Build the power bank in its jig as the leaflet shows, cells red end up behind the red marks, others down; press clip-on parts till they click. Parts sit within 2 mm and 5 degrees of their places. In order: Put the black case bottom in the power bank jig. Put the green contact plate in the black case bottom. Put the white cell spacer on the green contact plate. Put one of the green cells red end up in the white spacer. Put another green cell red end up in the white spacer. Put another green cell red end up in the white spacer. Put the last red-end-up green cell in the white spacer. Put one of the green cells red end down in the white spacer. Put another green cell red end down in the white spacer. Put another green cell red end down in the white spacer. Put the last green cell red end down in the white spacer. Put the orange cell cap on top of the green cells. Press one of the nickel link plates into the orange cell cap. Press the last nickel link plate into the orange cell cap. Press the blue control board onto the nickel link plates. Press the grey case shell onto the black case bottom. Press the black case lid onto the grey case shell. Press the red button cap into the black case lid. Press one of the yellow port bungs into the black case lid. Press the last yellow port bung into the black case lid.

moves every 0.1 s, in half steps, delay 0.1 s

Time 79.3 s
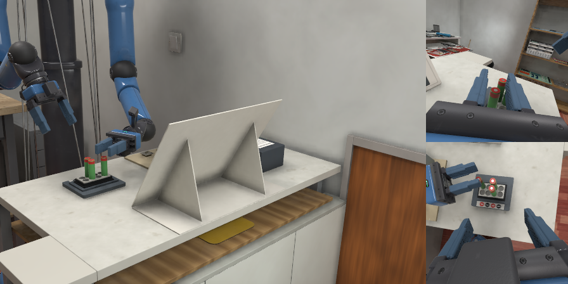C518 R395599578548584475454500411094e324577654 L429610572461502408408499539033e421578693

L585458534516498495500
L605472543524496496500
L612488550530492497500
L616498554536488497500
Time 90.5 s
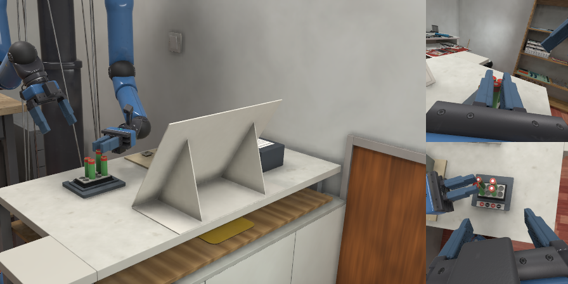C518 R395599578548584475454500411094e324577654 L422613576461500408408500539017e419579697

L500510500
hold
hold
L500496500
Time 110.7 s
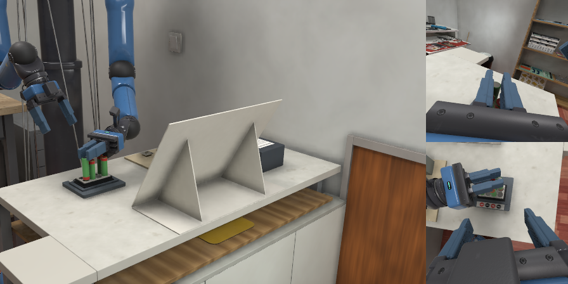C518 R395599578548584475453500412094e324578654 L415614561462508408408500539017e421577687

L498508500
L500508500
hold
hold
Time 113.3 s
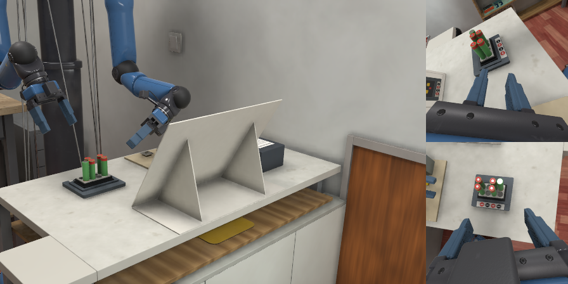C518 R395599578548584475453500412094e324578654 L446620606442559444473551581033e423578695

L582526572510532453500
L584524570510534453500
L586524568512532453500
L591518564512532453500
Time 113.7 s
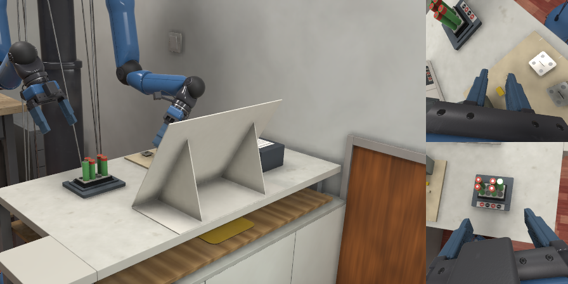C518 R395599578548584475453500412094e324578654 L465625621456581461511548587033e427578693

L591514560512534455500
L595508557512534455500
L598502555512534455500
L598498555514534455500
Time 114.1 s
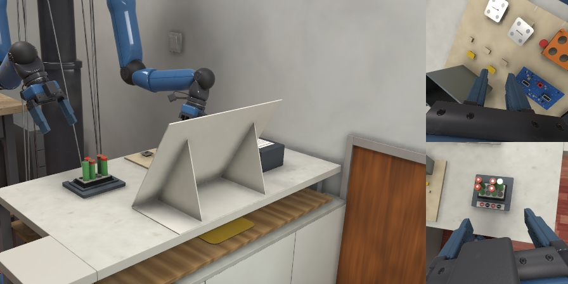C518 R395599578548584475453500412094e324578654 L486627635479595477546530583033e431577692

L594496552516532459500
L582498547517528465500
L565500538515524471500
L544506524510518481500
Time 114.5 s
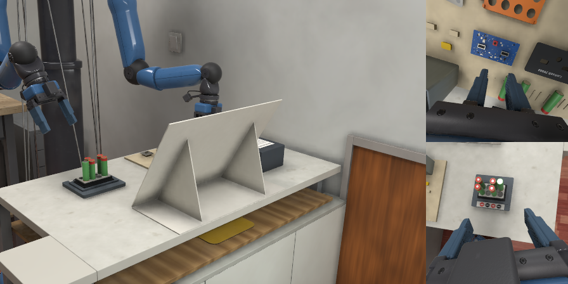C518 R395599578548584475453500412094e324578654 L503627645501600491568506573033e434577691

L525512514507510489500
L511510507
L504504500500502498500
hold
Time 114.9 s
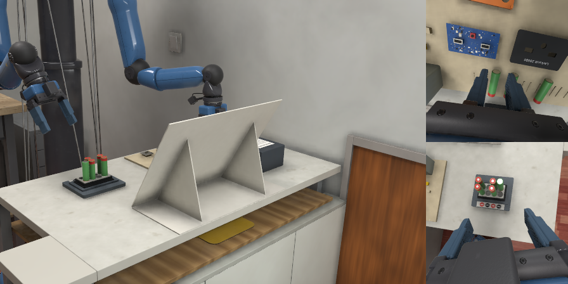C518 R395599578548584475453500412094e324578654 L507629647506600494571500570033e434576691

hold
L496514504500500500494
L491530507
L495538506
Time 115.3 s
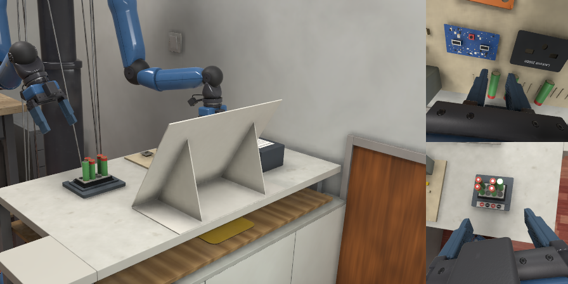C518 R395599578548584475453500412094e324578654 L506632648506600494571500570028e433577692

L500538500500502500500
L500522498
L500506500
hold
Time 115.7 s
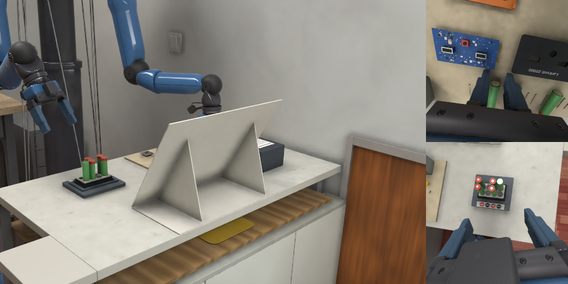C518 R395599578548584475453500412094e324578654 L506638648506600494572500570027e433577692

hold
hold
hold
L500500500500500500473
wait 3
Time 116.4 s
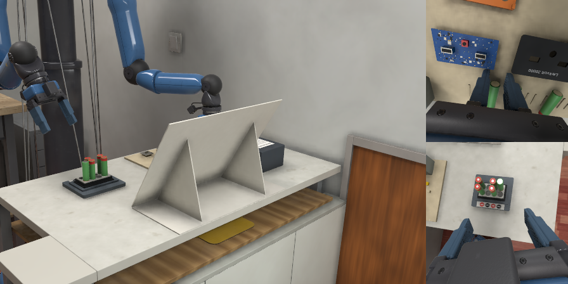C518 R395599578548584475453500412094e324578654 L506638648506600494572500570018e433577692

hold
hold
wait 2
L496480498500498500500
L484460495498494504500
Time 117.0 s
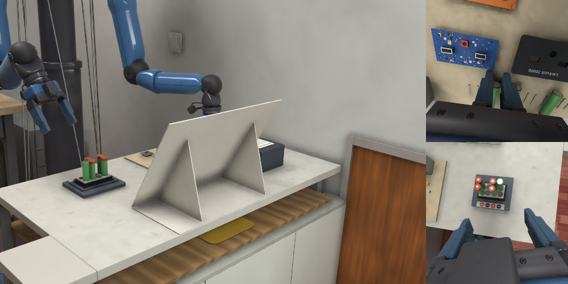C518 R395599578548584475453500412094e324578654 L506636648506600494571500570017e433577692

L449460487490482517500
L416466476485470531500
L398470471485464539500
L392472468486464541500
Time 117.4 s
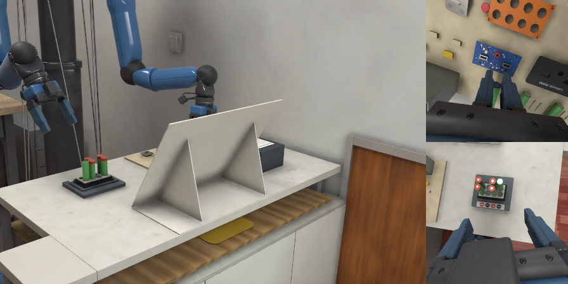C518 R395599578548584475453500412094e324578654 L490628643489598484554520582017e428578694

L393472462486464543500
L393470458486464545500
L398468451486466545500
L403466439486466545500
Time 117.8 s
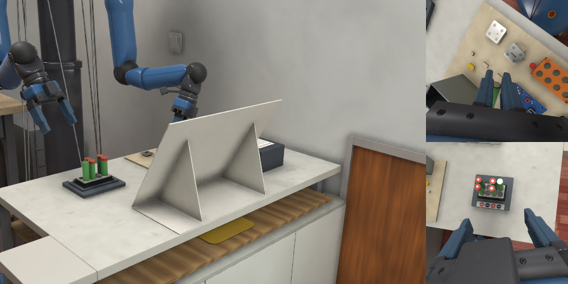C518 R395599578548584475453500412094e324578654 L467621634465588468521540589017e422579698

L410466428484466545500
L417466418482466543500
L423466413484464545500
L430464409484464545500
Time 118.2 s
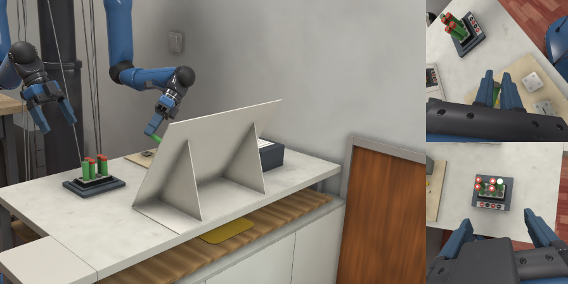C518 R395599578548584475453500412094e324578654 L448614617450569448482551584017e418579700

L434464408486466545500
L436464404486466545500
L438460402486466545500
L440458404488466547500
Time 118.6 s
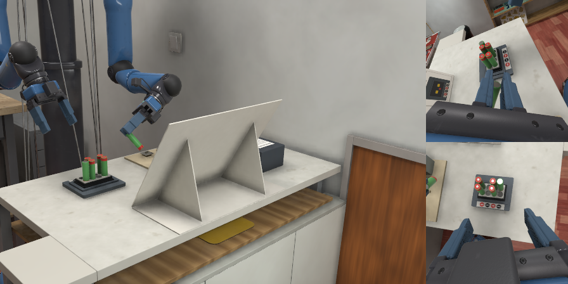C518 R395599578548584475453500412094e324578654 L433606596446545429446546570017e417579701

L442458407490468547500
L442458409492468549500
L441462414494470550500
L443470423496472548500
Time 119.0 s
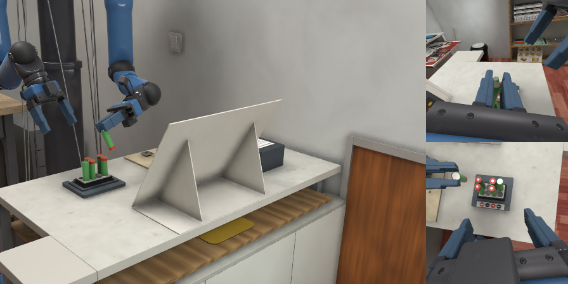C518 R395599578548584475453500412094e324578654 L420597575452521415418524552017e418579699

L449482437498476542500
L460496454499480534500
L476512472500488522500
L489522487501494510500
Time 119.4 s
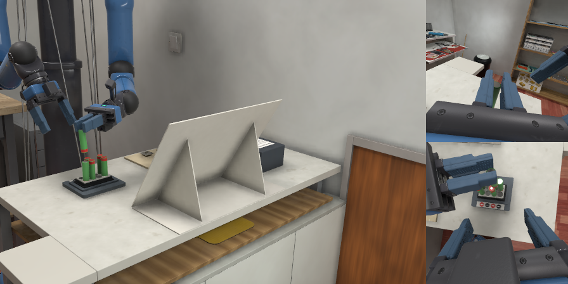C518 R395599578548584475453500412094e324578654 L411596565460509409408502540017e418579696

L496516496
L500508498
hold
L500500500
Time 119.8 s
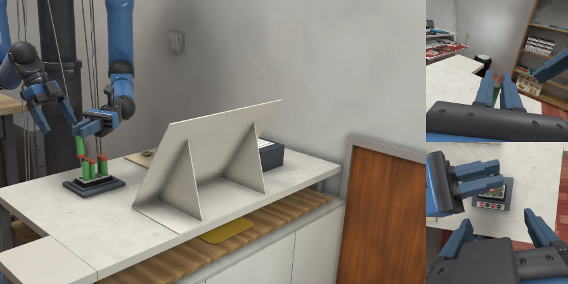C518 R395599578548584475453500412094e324578654 L411598564461509408408500539017e419578695

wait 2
L502502502500500502500
L504508502500500504500
L504530502
L502550500
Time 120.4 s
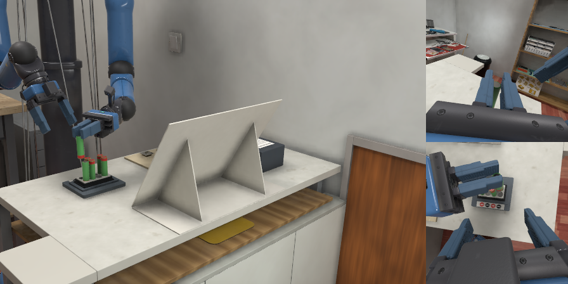C518 R395599578548584475453500412094e324578654 L411600564461508408408499539017e419578695

L500558500
L500556500
L498538500
L500520502
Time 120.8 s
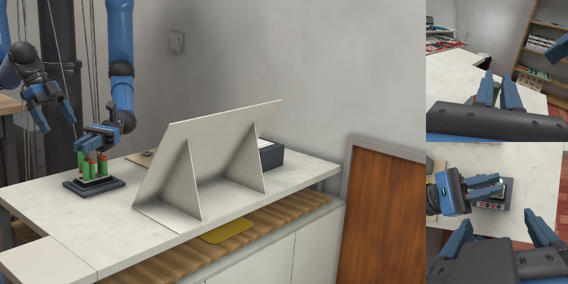C518 R395599578548584475453500412094e324578654 L412612564461508408408499539017e419578691

L500510502
L500506500
L500504500
L500504500
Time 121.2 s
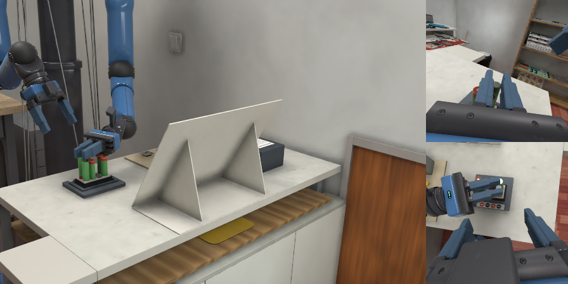C518 R395599578548584475453500412094e324578654 L411615564461508408408499539017e420578690

hold
hold
L500500500
hold
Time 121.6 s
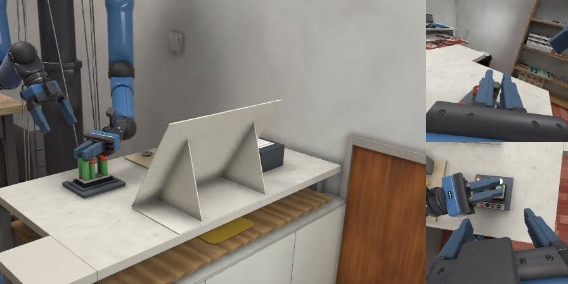C518 R395599578548584475453500412094e324578654 L411615564461508408408499539017e420578690

L500500500500500500516
hold
hold
hold
hold
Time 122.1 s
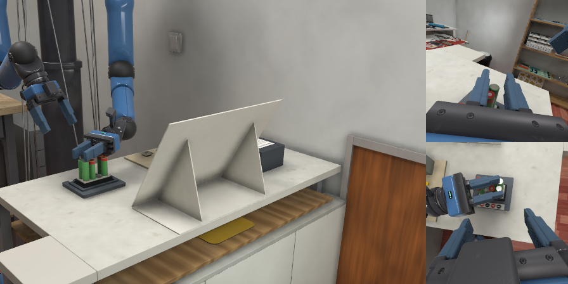C518 R395599578548584475453500412094e324578654 L412615564461508408408499539033e420578690

hold
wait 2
L506482505498502498500
L515466511497506492500
L536466527494516477500
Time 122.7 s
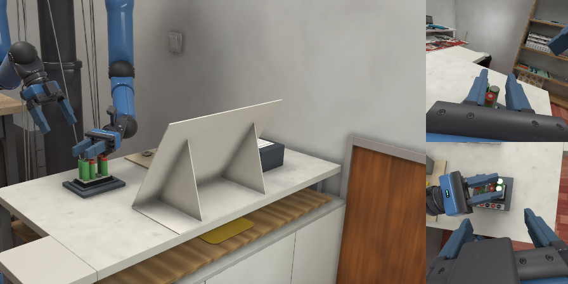C518 R395599578548584475453500412094e324578654 L413611565459508409409502541033e420578692

L558480547493524463500
L569500564496530455500
L570516572500532454500
L572524577504532454500
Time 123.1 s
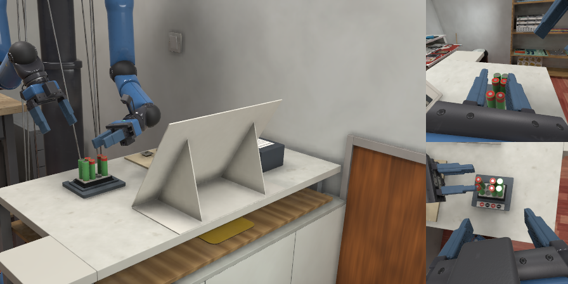C518 R395599578548584475453500412094e324578654 L427611579446521419425530558033e421578694

L571528579506532454500
L571528581506530452500
L571528581506530452500
L573528583508532453500
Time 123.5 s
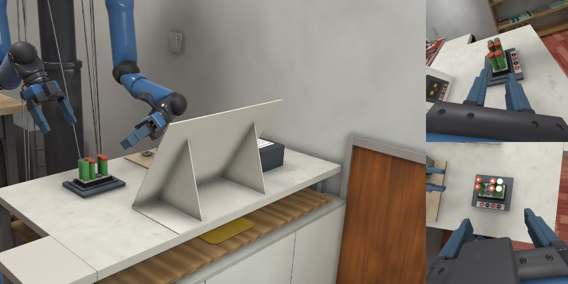C518 R395599578548584475453500412094e324578654 L443617597441545433454549574033e424578694

L577526583510534453500
L577526583512534455500
L579526583512532455500
L583524580512532455500
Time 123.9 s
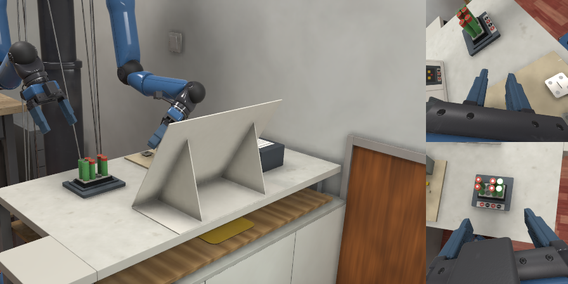C518 R395599578548584475453500412094e324578654 L461623615447570452492552585033e428578692

L588520576510534453500
L590518574510534453500
L594514571512532453500
L599506565512532453500
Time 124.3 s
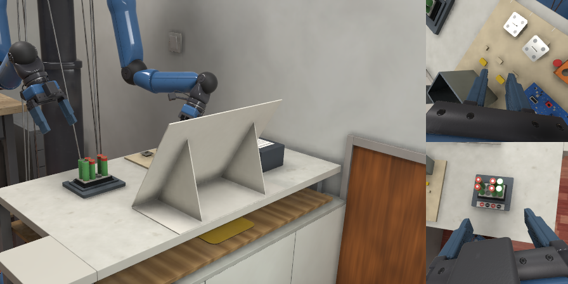C518 R395599578548584475453500412094e324578654 L481627632466589469530541586033e432577692

L601502563514534455500
L601500563516534455500
L599496563516532457500
L583498556517528463500
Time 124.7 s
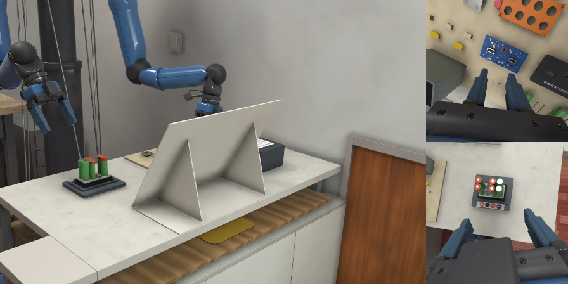C518 R395599578548584475453500412094e324578654 L503627646491598485560517578033e437576691

L566500544515524471500
L546506530510516481500
L527512516507510489500
L511510507
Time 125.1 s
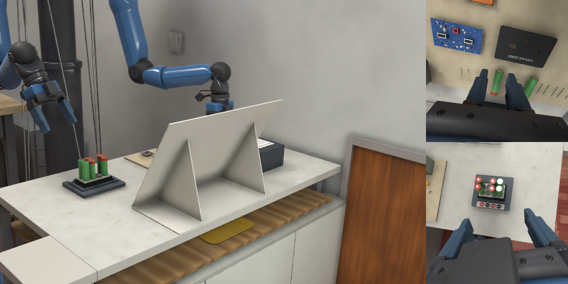C518 R395599578548584475453500412094e324578654 L513628654505600493571501570033e438576691

hold
hold
L493516505500500498494
L491532509500498500500
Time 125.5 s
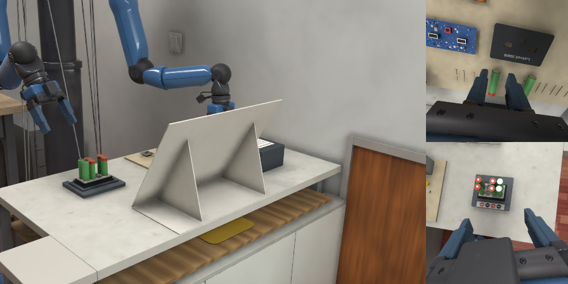C518 R395599578548584475453500412094e324578654 L513630654506600494571500570033e437576692

L493538505500498500500
L500536500500500500505
L500524498
hold
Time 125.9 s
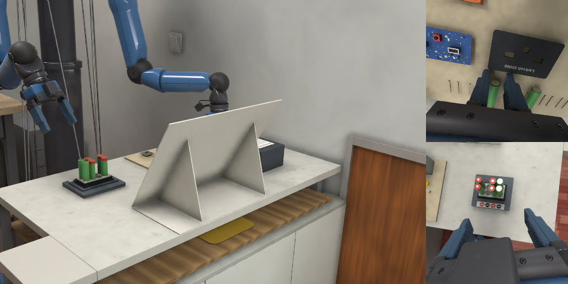C518 R395599578548584475453500412094e324578654 L513638655506600494571500570027e437576692

hold
hold
hold
hold
L500500500500500500473
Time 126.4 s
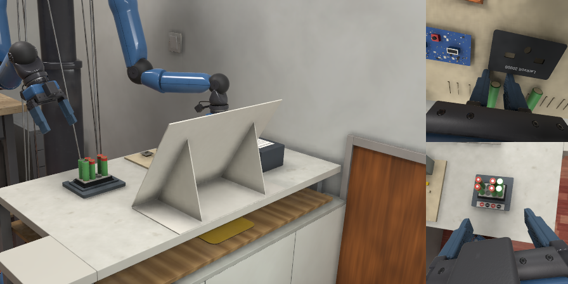C518 R395599578548584475453500412094e324578654 L513638655506600494571500570027e437576692

hold
hold
hold
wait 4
L496480500500498500500
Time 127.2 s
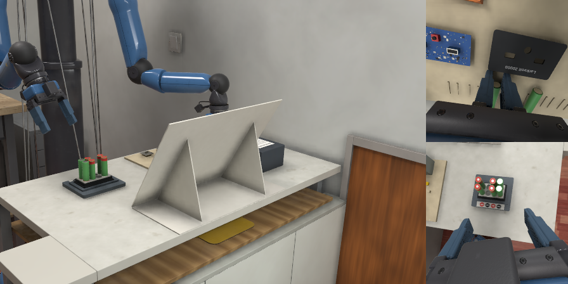C518 R395599578548584475453500412094e324578654 L513638655506600494571500570017e437576692

L486460495498494504500
L453460482490482517500
L422466469485470531500
L405472461485464537500
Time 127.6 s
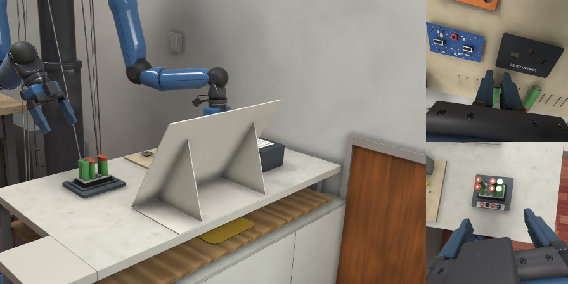C518 R395599578548584475453500412094e324578654 L506631652498599489563509577017e434577693

L399476457484464541500
L396476455486466543500
L398476451488466545500
L400476445488466545500
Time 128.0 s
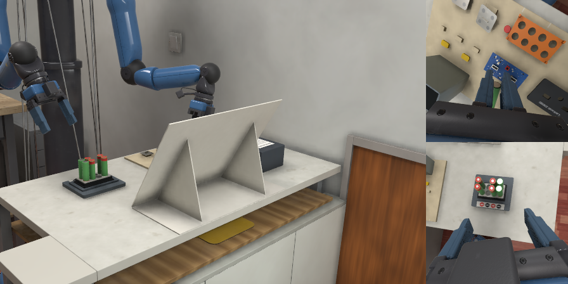C518 R395599578548584475453500412094e324578654 L483625642474593475534533588017e428578695

L403474437486466545500
L408474430486466545500
L415474422486464545500
L421472415486464543500
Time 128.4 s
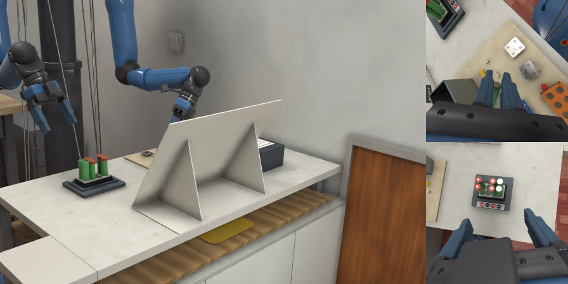C518 R395599578548584475453500412094e324578654 L463620628453578457496546588017e423578697

L426470411486466543500
L432468408486464545500
L438466406486464545500
L440460404486466545500
